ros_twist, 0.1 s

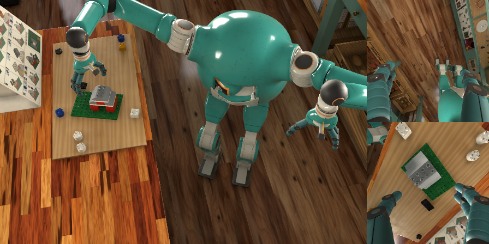R 294 -536 948, 0 0 -100, 90 -44 0, 108, tips 0 -63 146, 12 62 147, -12 62 147. L 371 296 1032, 1 0 -100, 0 -100 0, 126, tips 0 75 145, 12 -74 147, -12 -74 147. Base. Camera 1152 112 2158, -53 -17 -83, -29 96 -1

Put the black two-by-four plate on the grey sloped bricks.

right_twist: {linear: {x: -0.031, y: -0.065, z: 0.006}, angular: {x: 0.01, y: -0.01, z: -1.29}}
right_gripper: {position: 0.093}
right_thumb: {thumb_x: 0.000, thumb_y: 0.014, thumb_z: 0.005}
right_index: {index_x: 0.000, index_y: -0.040, index_z: 0.003}
right_middle: {middle_x: 0.000, middle_y: -0.041, middle_z: 0.003}
left_twist: {linear: {x: 0.000, y: 0.000, z: 0.000}, angular: {x: 0.00, y: 0.00, z: 0.00}}
left_gripper: {position: 0.126}
left_thumb: {thumb_x: 0.000, thumb_y: 0.000, thumb_z: 0.000}
left_index: {index_x: 0.000, index_y: 0.000, index_z: 0.000}
left_middle: {middle_x: 0.000, middle_y: 0.000, middle_z: 0.000}
cmd_vel: {linear: {x: 0.000, y: 0.000}, angular: {z: 0.00}}
